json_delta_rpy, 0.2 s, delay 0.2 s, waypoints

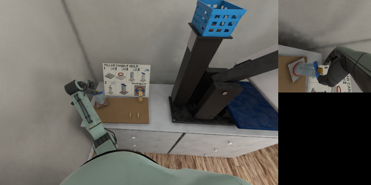R 763 18 189, 14 -56 -82, 96 28 -2, 26, tips 19 25 149, 20 87 150, 8 52 89, -13 49 80. Base. Camera 100 -34 814, 59 -29 -75, -44 -90 0

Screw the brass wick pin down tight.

{"arm": {"position": {"x": 1.0, "y": -2.2, "z": 5.8}, "rotation": {"roll": 8.2, "pitch": 2.2, "yaw": -1.5}, "thumb": {"thumb_x": 0.1, "thumb_y": 0.0, "thumb_z": 0.0}, "index": {"index_x": -0.2, "index_y": -1.1, "index_z": -0.1}, "middle": {"middle_x": 0.0, "middle_y": 0.1, "middle_z": -0.6}, "ring": {"ring_x": 0.0, "ring_y": 0.2, "ring_z": -1.1}}, "base": {"forward": 0.2, "left": 0.0, "turn_left": 0.0}}
